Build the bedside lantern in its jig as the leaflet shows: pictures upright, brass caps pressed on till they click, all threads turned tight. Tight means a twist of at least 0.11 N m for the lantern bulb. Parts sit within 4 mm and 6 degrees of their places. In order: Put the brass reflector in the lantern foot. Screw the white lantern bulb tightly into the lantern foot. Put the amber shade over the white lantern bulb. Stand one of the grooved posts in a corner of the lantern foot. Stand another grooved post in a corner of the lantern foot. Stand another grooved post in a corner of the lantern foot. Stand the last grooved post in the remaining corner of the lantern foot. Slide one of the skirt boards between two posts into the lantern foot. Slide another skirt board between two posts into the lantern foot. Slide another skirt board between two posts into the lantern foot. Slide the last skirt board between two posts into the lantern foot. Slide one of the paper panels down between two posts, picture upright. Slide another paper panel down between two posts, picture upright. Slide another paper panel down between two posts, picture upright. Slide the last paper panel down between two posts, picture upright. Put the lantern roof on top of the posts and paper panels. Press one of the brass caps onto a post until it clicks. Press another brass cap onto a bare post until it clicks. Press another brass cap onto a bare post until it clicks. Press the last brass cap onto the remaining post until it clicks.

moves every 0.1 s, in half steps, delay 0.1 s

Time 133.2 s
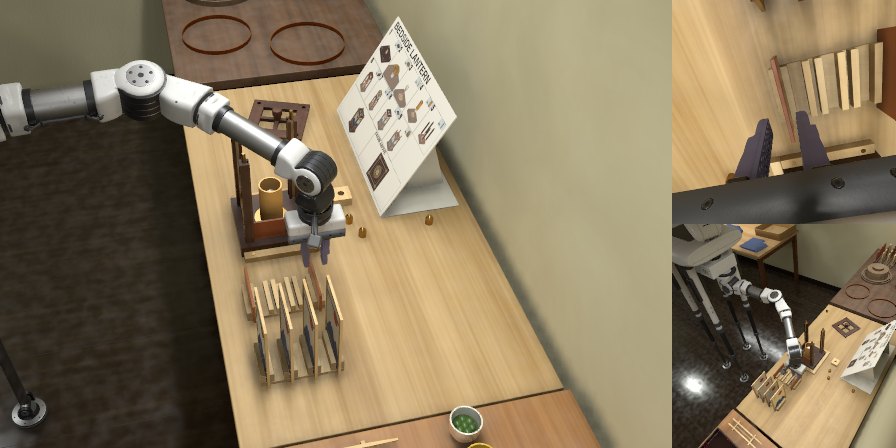C544 R492794528500600500402500478025e411716564

R498558494
R500550498500500500474
R500530500
hold
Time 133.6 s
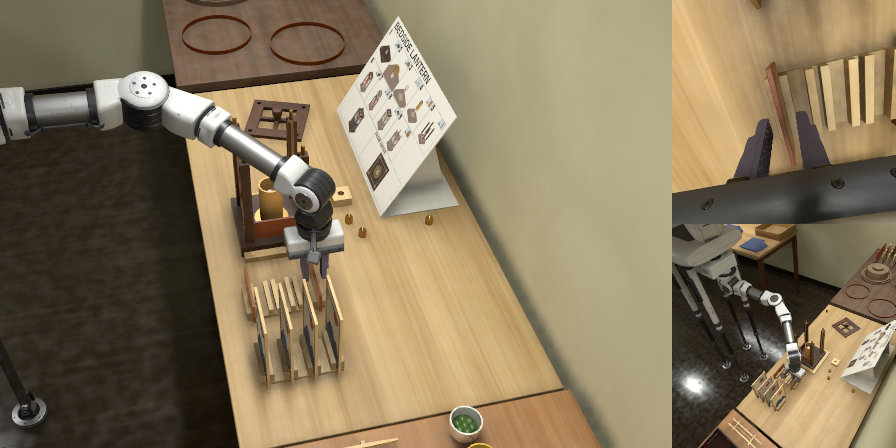C544 R492805527500600500403500477025e412722562

hold
R500498500
hold
R500494500
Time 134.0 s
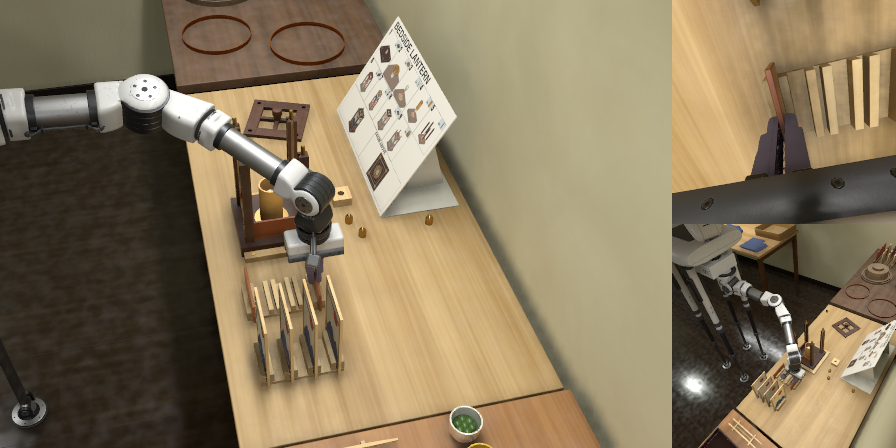C544 R492806527501600500403501477004e412722563

R500470500
R498442500
R484420506
R466408510
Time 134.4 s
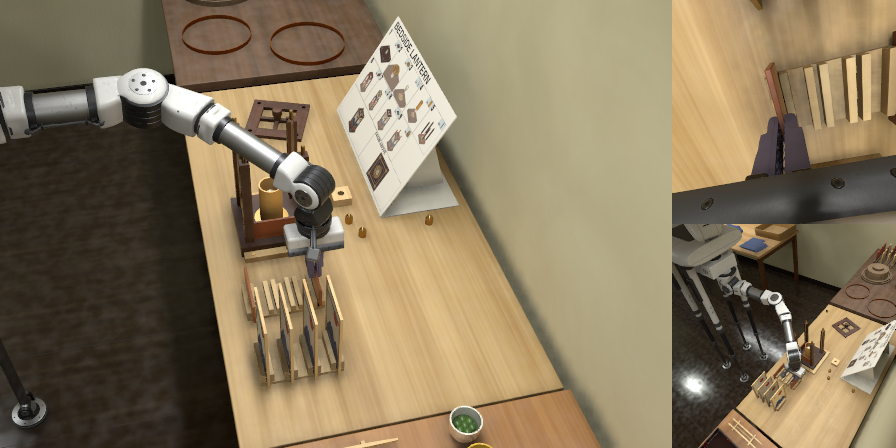C544 R491797528501600500403501477004e410715566

R450402518498500500500e466438568
R438398520e458438572
R434396522498500502500
R434398522496500502500
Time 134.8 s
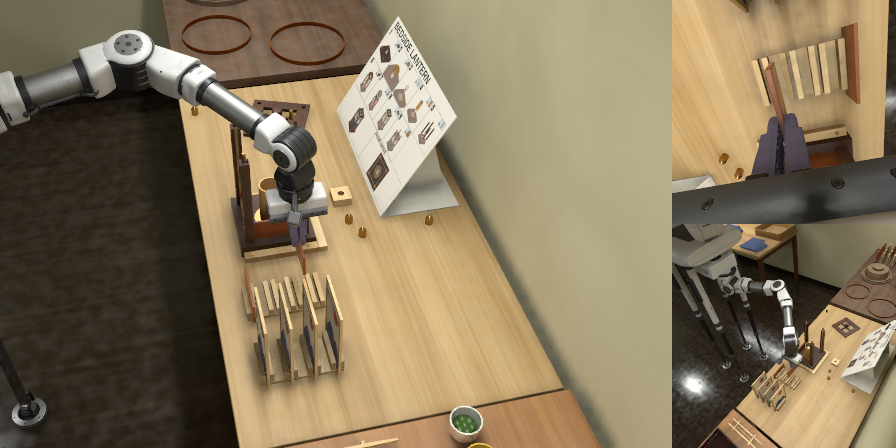C544 R480776531502600499403502477004e402701581

R434406536
R440416554
R464438582496500500500
R490456604
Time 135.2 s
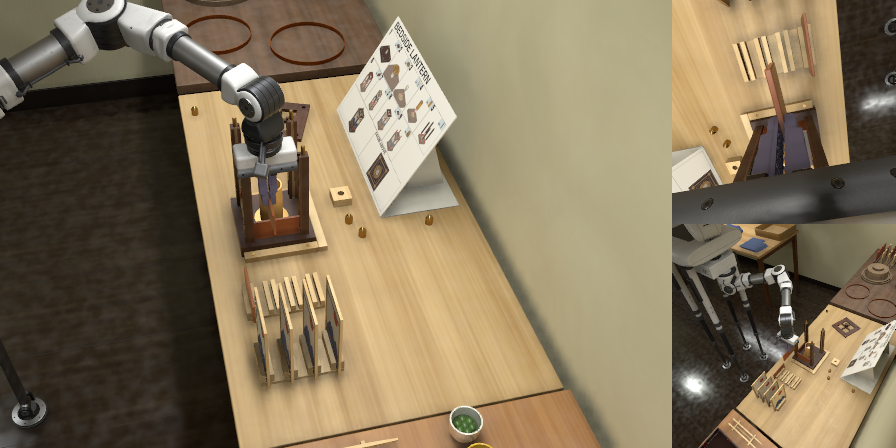C544 R467756541502600497403501477004e389690593

R516454610496500502500
R536442602
R544434594498500500500
R546434590
